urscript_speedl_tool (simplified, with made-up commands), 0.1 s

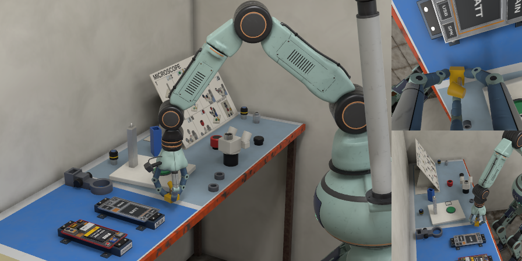R -81 875 1705, -2 100 0, -24 0 97, 30, tips 0 -23 146, 21 12 146, -19 11 145. Base. Camera 1683, 0 37 93, 100 1 0

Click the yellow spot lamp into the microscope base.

speedl(in_tool([-0.010, 0.120, -0.026, -0.01, 0.00, 0.70]), a=5)
rq_move(228)
set_thumb([0.000, 0.000, 0.000])
set_index([0.000, 0.000, 0.000])
set_middle([0.000, 0.000, 0.000])
set_base([0.000, 0.000, 0.00])
